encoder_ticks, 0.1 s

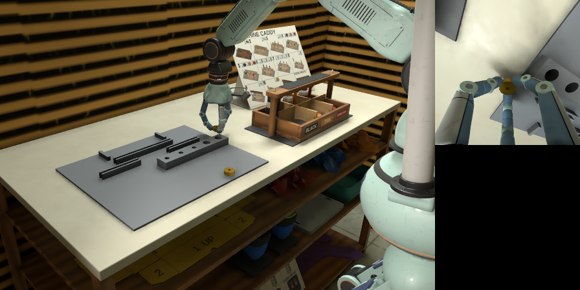R joints -8 45 84 -1 43 -82, 552 79 34, 0 0 -100, -2 100 0, 23, tips 0 -19 146, 17 9 146, -18 11 146. Torso joints 271. Base. Camera -284 920 527, 64 -64 -43, -70 -71 2
1961,2557,3006,2034,2539,1111,23,0,-19,146,17,9,146,-18,11,146,271,0,0,2048

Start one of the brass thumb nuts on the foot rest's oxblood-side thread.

1961,2552,3006,2034,2545,1111,8,0,-8,141,4,2,139,-5,3,139,271,0,0,2048
